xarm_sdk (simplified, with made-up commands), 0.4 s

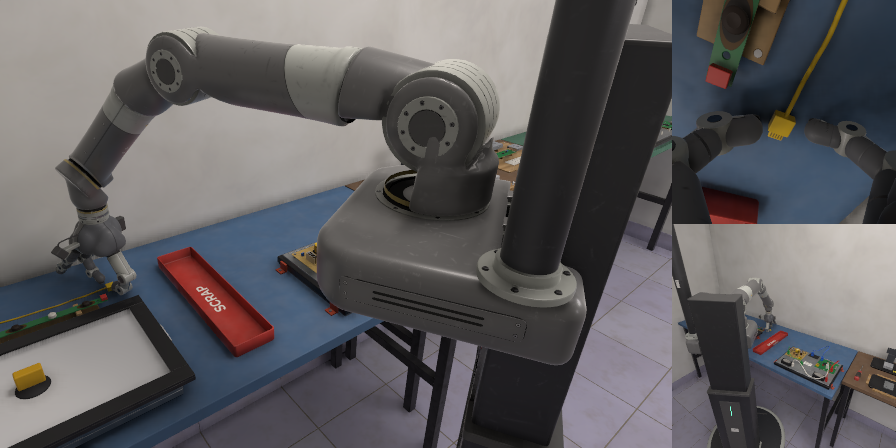R 773 -71 811, 4 -1 -100, 99 -14 4, 35, tips 0 -30 158, 30 125 157, 0 28 160, -30 125 157. Base. Camera -21 573 1447, 31 -83 -46, -93 -36 3
arm.set_servo_cartesian([772.6, -71.3, 810.6, 177.5, 0.3, 82.0])
arm.set_gripper_position(195)
arm.move_thumb(0.0, -30.3, 157.7)
arm.move_index(30.3, 125.0, 156.8)
arm.move_middle(0.0, 27.8, 159.9)
arm.move_ring(-30.3, 124.9, 156.9)
base.move(0.0, 0.0, 0.0)

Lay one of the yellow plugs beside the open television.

arm.set_servo_cartesian([772.7, -71.7, 810.5, 177.3, 0.2, 82.0])
arm.set_gripper_position(158)
arm.move_thumb(0.0, -26.8, 157.7)
arm.move_index(30.3, 125.5, 156.3)
arm.move_middle(0.0, 23.3, 159.9)
arm.move_ring(-30.3, 125.4, 156.4)
